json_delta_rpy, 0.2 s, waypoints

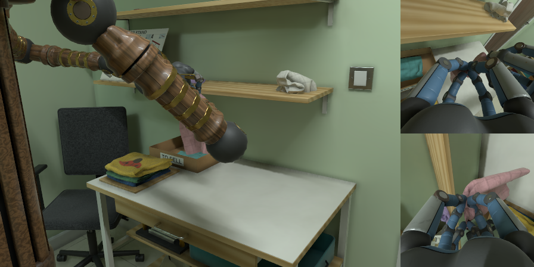R 666 -52 399, 83 1 -56, -40 71 -58, 6, tips 0 -14 175, 10 1 173, 1 12 174, -10 -3 173. L 668 39 399, 66 -60 -45, 5 -57 82, 5, tips 0 12 174, 11 3 173, -2 -12 175, -12 0 175. Base. Camera -358 -874 617, 76 59 -28, 61 -79 -4

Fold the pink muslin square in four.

{"right": {"position": {"x": 0.4, "y": 18.7, "z": -0.4}, "rotation": {"roll": 0.3, "pitch": -0.3, "yaw": 0.8}, "grip": 0.00, "thumb": {"thumb_x": 0.0, "thumb_y": 14.1, "thumb_z": -9.1}, "index": {"index_x": -21.6, "index_y": -1.5, "index_z": -15.0}, "middle": {"middle_x": -1.4, "middle_y": -23.4, "middle_z": -16.4}, "ring": {"ring_x": 21.5, "ring_y": 3.2, "ring_z": -15.4}}, "left": {"position": {"x": 0.6, "y": 18.6, "z": -0.8}, "rotation": {"roll": 0.2, "pitch": -0.2, "yaw": 0.3}, "grip": 0.00, "thumb": {"thumb_x": 0.0, "thumb_y": -14.4, "thumb_z": -9.2}, "index": {"index_x": -21.7, "index_y": -3.4, "index_z": -15.3}, "middle": {"middle_x": 1.5, "middle_y": 24.4, "middle_z": -17.5}, "ring": {"ring_x": 24.7, "ring_y": 0.4, "ring_z": -17.9}}, "base": {"forward": 0.0, "left": -0.1, "turn_left": 0.0}}
